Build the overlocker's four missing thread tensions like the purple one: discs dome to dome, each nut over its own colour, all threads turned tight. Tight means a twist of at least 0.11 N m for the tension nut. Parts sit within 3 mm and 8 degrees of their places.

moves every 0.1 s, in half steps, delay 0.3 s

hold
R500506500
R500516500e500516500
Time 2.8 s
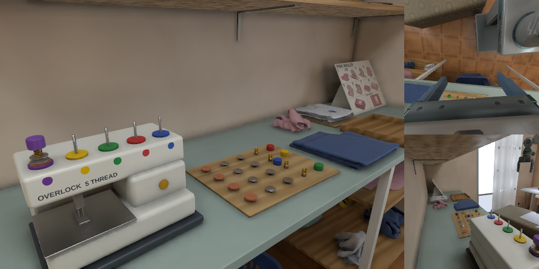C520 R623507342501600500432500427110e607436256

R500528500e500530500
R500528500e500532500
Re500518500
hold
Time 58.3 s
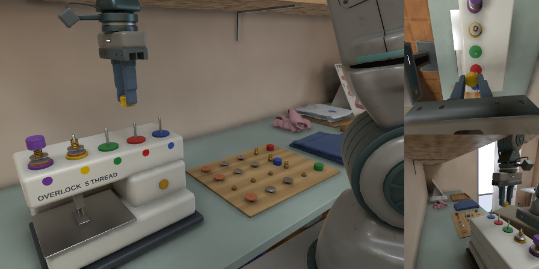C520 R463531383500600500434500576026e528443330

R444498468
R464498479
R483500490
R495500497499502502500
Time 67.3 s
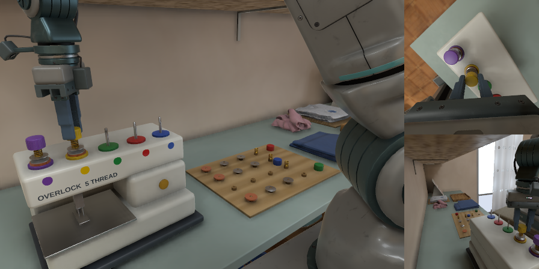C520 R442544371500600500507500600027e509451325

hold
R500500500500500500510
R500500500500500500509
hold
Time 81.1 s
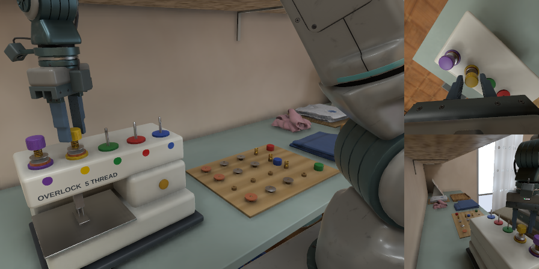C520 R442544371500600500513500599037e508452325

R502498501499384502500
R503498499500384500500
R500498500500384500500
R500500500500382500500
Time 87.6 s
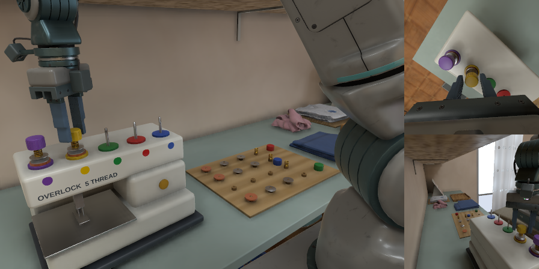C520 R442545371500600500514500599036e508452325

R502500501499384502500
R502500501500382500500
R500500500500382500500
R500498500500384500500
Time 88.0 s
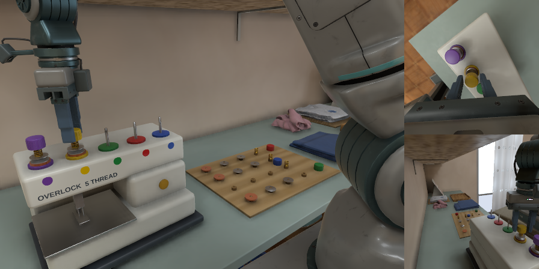C520 R442545371500600500465500594036e510451328

R500498500500384500500
R500500500500382500500
R500500500500382500500
R502500501499384502500
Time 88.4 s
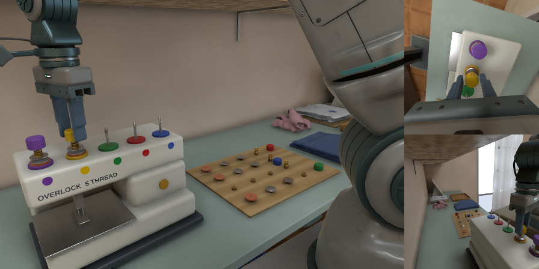C520 R442545371500600500412500548036e512450331

R502500501499384502500
R502500501502382501500
R500500500502382501500
R500500500500384500500
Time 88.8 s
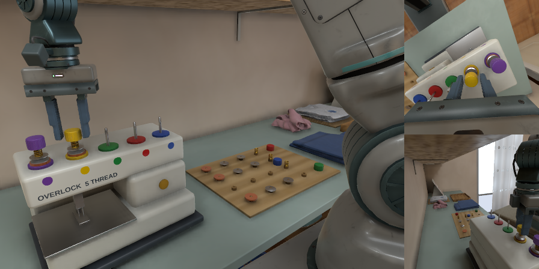C520 R442545371500600500409500459036e515450336

R500500500500384500500
R499500502500382500500
R500500500500382500500
R502500501500384500500
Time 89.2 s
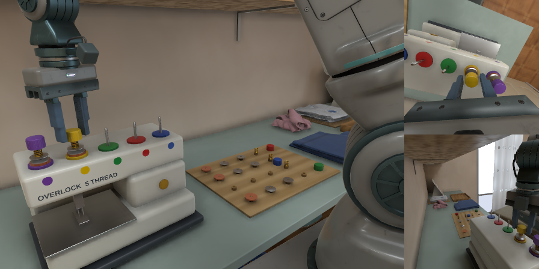C520 R442545371500600500458500409036e516450339

R500500500500384500500
R500500500500382500500
R500500500501382503500
R502500501499384502500
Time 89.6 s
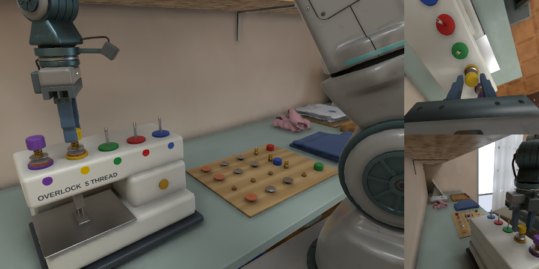C520 R442545371500600500537500407036e518451343

R503498499500384500500
R500498500500408500500e504504511
R500500500500450500500
R500500500
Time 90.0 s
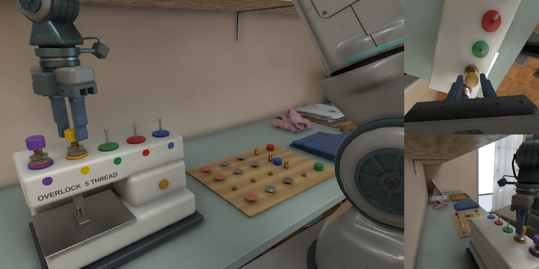C520 R442545371500600500596500473036e520452349

hold
R500500500500500500482
R500500500
hold
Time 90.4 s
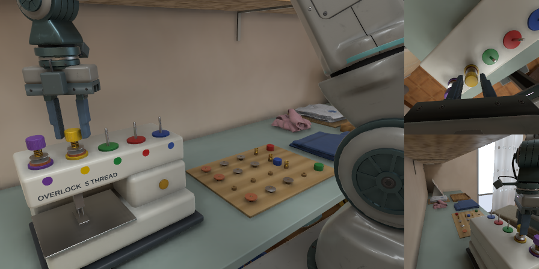C520 R442545371500600500600500506036e520452349

hold
R500500500500526500500
R500500500500568500500
R500500500500602500500
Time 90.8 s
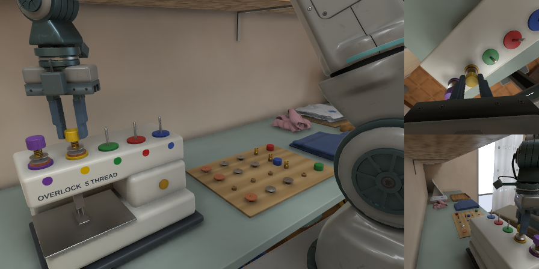C520 R442545371500600500600500506027e520452349

R500500500500614500500
R500500500500616500500
R500500500500616500500
R500500500500616500500
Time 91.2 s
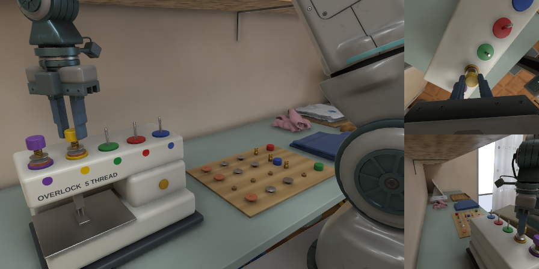C520 R442545371500600500590500457027e519451346

R500500500498616499500
R500500500498616499500
R500500500498616499500
R500500500498616499500
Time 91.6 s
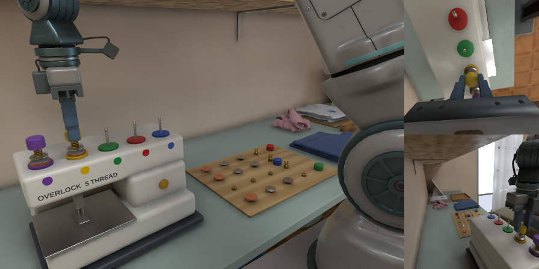C520 R442545371500600500541500409027e518451343

R500502500498616499500
R500502500498616499500
R500502500498616499500
R500502500498616499500
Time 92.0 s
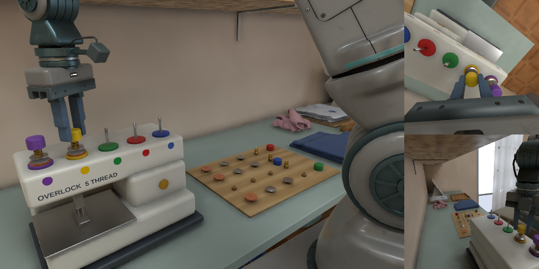C520 R442545371500600501462501407027e516450339

R500502500498616499500
R500502500498616499500
R500502500500616500500
R500502500500616500500
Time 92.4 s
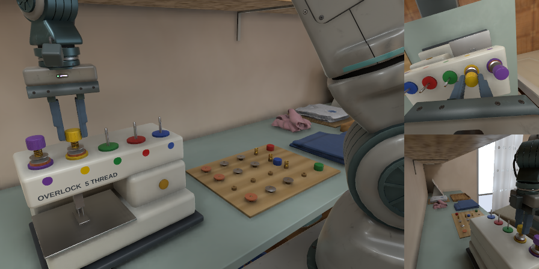C520 R442545371500600500407500463027e514450335

R500502500500616500500
R500502500500616500500
R500502500500616500500
R500502500500602500500
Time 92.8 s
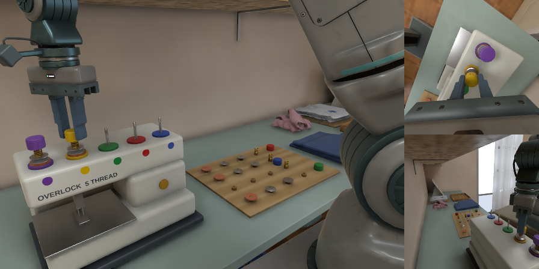C520 R442545371500600500414500551027e512451331

R500502500498574499500
R500502500498552499500
R500502500500544500500
R500502500500542500500
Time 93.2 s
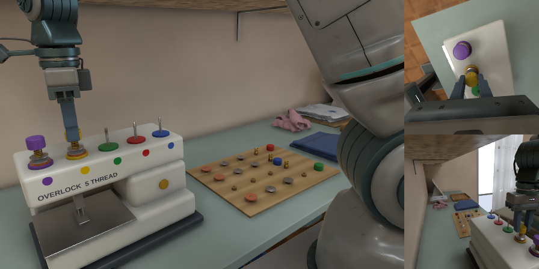C520 R442545371500600500471500596027e510451327

R500502500498542499500
R500502500498534499500
hold
R500502500500506500500
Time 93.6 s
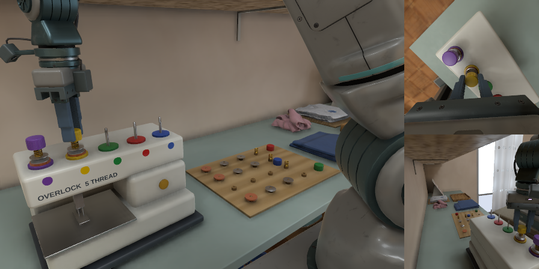C520 R442545371500600500498500600027e509451326

hold
hold
R500502500500500500513
hold
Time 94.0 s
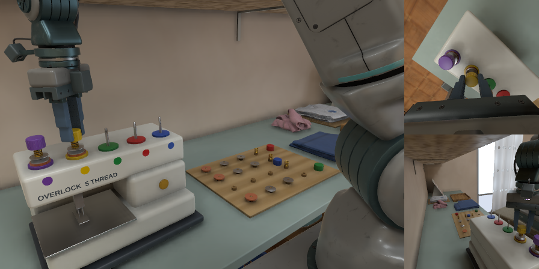C520 R442545371500600500513500599027e509452325

hold
hold
R500496500
R500484500
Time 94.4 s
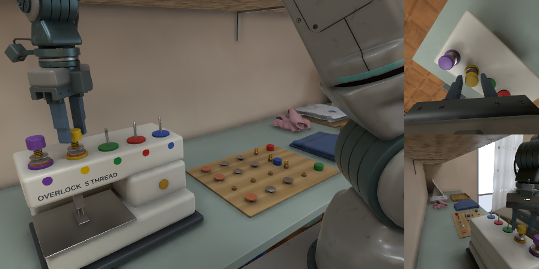C520 R442545371500600500514500599040e509452325

R504468502500498500500
R521454512500492500500
R542448528500486500507
R569456547500482500500
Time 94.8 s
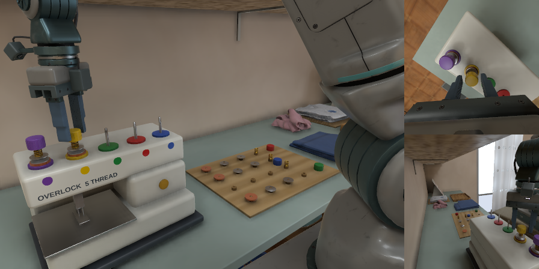C520 R442543371500600500513500599040e509451325

R589470561500478500500
R600482566500478500500
R602488569500478500500
R601494568500480500500
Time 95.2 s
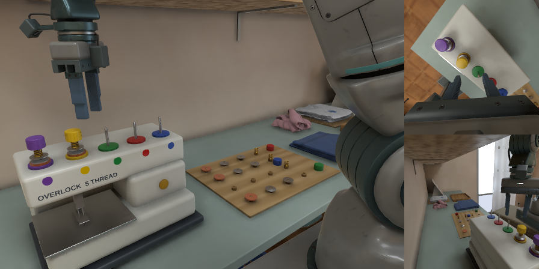C520 R452534378500600500504500600047e516448326

R601500568500480500500
R601508568500478500500
R598516569500478500500
R588538567501478498500
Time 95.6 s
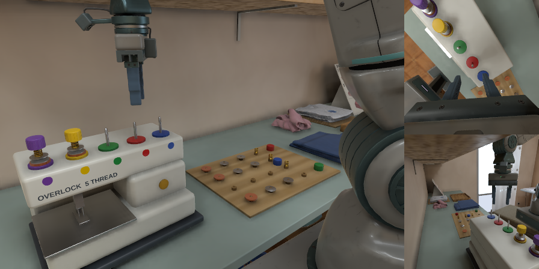C520 R475532393500600500487500599047e529443330

R576562564501478498500
R564584558501478498500e467518542
R552594555500478500500
R545600551500480500500
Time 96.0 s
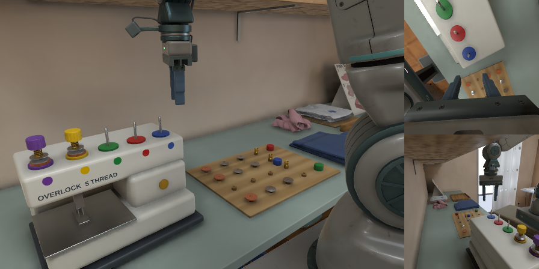C520 R491537405500600500473500596047e532443334

R541604550502480501500
R539604549502480501500
R539604549502480501500
R539604549502480501500
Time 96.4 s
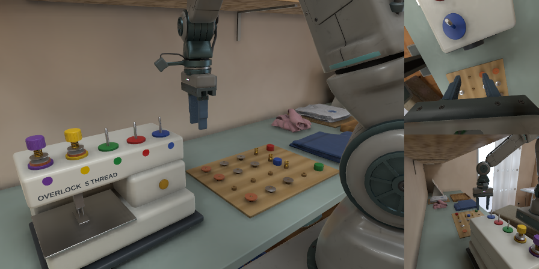C520 R502557416500600499459501591047e525448345

R538604546500480500500
R532592541500484500500
R526576534502486501500
R519554526502490501500
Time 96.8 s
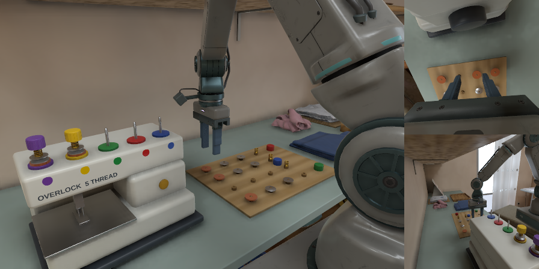C520 R511580426500600500445500584047e519460365

R515536516500492500500
R507518510
R503506503
hold
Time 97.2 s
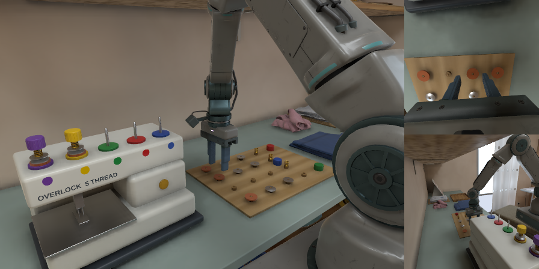C520 R515593432500600500439500579047e520468375

hold
hold
R500524500
R500546500
R500546500
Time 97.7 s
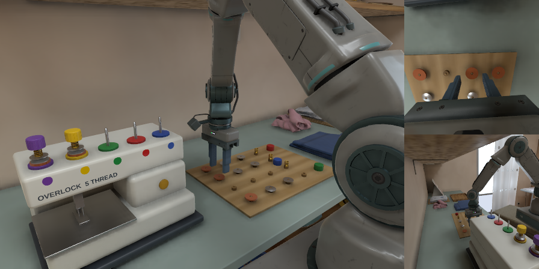C520 R515594433500600500438500579047e520468375

R500526500
R503510499
hold
hold
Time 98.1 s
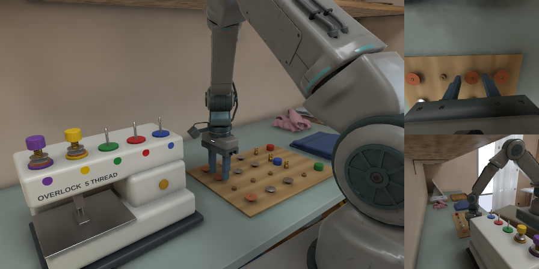C520 R515600433500600499438501579047e519472379

R498500499502500501477
hold
hold
hold
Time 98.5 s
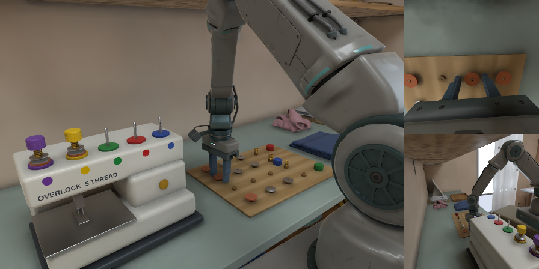C520 R515602432500600500438500579047e519473380

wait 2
R500490500
R500478500
R497460497
R493442490
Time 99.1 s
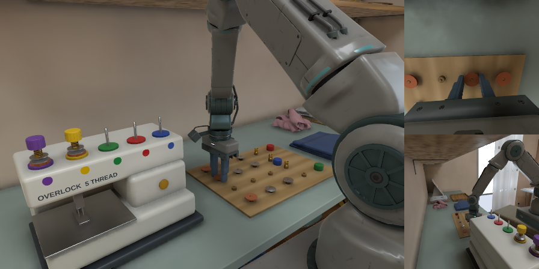C520 R515601432500600500438500579032e519472379

R484420482
R474406470
R468402463
R466402460498500499500
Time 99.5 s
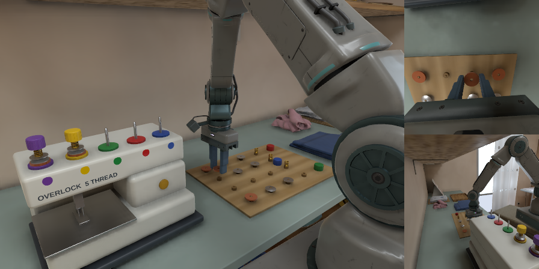C520 R514593431500600501438499579032e520468375

R464404459
R460404457
R459406459
R459406459
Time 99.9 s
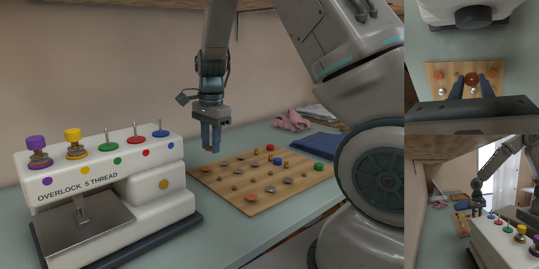C520 R508573424500600500438499579032e521457361

R458408458
R457408456
R451412453
R446418451
